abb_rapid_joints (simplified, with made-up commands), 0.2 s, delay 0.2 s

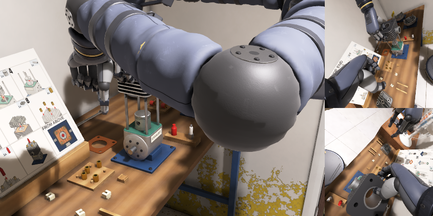R joints 88 21 -83 97 89 -78 -2, 477 12 1072, -5 -31 -95, 20 93 -31, 24, tips 15 27 124, 21 67 126, 4 67 125, -13 65 122, -27 63 109. L joints 83 74 -77 117 102 -61 -18, 460 244 1094, 0 0 -100, -52 86 0, 25, tips 15 -19 125, 15 -74 126, 6 -43 74, -10 -40 66, -22 -39 60. Torso joints 754. Base. Camera 176 841 1380, 24 -88 -42, -97 -25 -1
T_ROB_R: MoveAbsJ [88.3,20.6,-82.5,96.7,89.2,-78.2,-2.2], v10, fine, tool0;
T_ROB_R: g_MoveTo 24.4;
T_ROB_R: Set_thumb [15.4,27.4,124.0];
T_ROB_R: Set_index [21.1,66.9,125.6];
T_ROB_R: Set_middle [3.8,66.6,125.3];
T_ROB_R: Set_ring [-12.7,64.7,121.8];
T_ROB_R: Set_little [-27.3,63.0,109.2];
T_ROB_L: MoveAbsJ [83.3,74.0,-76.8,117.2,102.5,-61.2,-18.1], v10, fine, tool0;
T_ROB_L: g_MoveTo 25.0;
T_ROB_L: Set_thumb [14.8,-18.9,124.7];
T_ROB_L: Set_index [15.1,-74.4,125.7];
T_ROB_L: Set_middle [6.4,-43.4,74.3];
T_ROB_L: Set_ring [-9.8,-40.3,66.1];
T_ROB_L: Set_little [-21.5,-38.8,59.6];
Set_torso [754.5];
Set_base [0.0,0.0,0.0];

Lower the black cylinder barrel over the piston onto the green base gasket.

T_ROB_R: MoveAbsJ [87.3,20.0,-83.6,96.6,87.8,-78.0,-2.4], v40, fine, tool0;
T_ROB_R: g_MoveTo 9.3;
T_ROB_R: Set_thumb [14.7,60.3,110.1];
T_ROB_R: Set_index [20.3,45.2,118.3];
T_ROB_R: Set_middle [3.9,56.3,121.7];
T_ROB_R: Set_ring [-12.5,58.7,120.3];
T_ROB_R: Set_little [-27.0,63.9,109.2];
T_ROB_L: MoveAbsJ [83.3,74.1,-76.8,117.4,102.4,-61.1,-18.0], v10, fine, tool0;
T_ROB_L: g_MoveTo 24.9;
T_ROB_L: Set_thumb [14.7,-18.3,124.8];
T_ROB_L: Set_middle [6.4,-43.4,74.4];
T_ROB_L: Set_ring [-9.8,-40.4,66.2];
T_ROB_L: Set_little [-21.3,-38.8,59.6];
Set_base [0.1,0.0,0.0];
